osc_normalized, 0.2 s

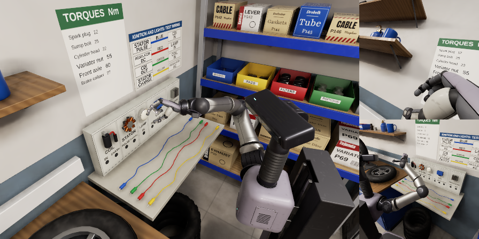R 498 -69 371, 62 59 -51, 70 -12 71, 15, tips 13 20 104, 13 58 105, 5 36 62, -8 34 55. Base. Camera 234 553 810, 20 -80 -56, -97 -25 1

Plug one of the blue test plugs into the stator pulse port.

[0.020, 0.022, -0.045, 0.049, -0.060, 0.018, 0.75, 0.000, 0.010, -0.002, 0.001, -0.014, -0.002, 0.000, 0.000, 0.000, 0.000, 0.000, 0.000, 0.000, 0.000, 0.000]
